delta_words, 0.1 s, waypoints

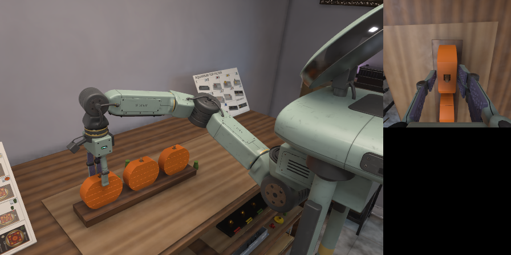R -256 515 738, 0 100 0, -68 0 73, 47. Base. Camera 654, 2 41 91, 100 -6 0

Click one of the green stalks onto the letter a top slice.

R up 21 away 1 close 1 B500500500
